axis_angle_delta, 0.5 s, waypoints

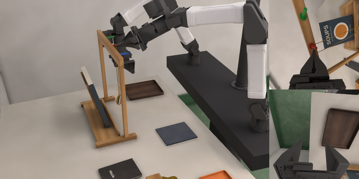R 398 -301 82, -4 -4 -100, -6 100 -4, 75. L 506 14 336, 92 -6 -40, -39 13 -91, 0. Camera 687 1090 753, -19 -85 -49, -97 24 -5

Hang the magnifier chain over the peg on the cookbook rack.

right position: 0.0 0.0 0.0
left position: -0.1 0.1 -0.1; rotation: 0.84 -0.31 -0.44 0.3; gripper: 3.0
